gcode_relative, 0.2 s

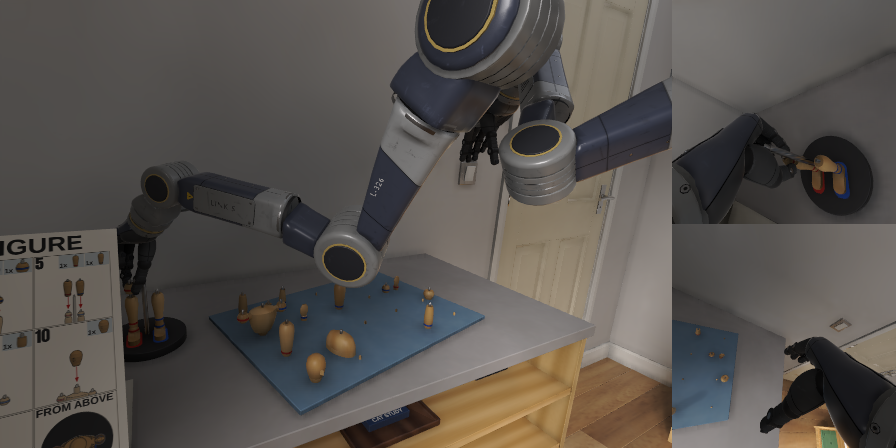R 507 -64 369, 0 0 -100, 100 0 0, 96, tips 15 -12 123, 21 106 124, 4 106 125, -13 107 122, -28 104 102. L 443 655 123, -3 15 -99, -69 -71 -9, 9, tips 15 -28 125, 16 -59 126, 7 -44 67, -10 -41 60, -22 -41 54. Base. Camera -250 414 394, 95 -20 -22, -19 -98 4

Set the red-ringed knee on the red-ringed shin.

T2 G91 G1 X0.5 Y0.2 Z-5.3 A0.0 B0.0 C0.0 S0.0
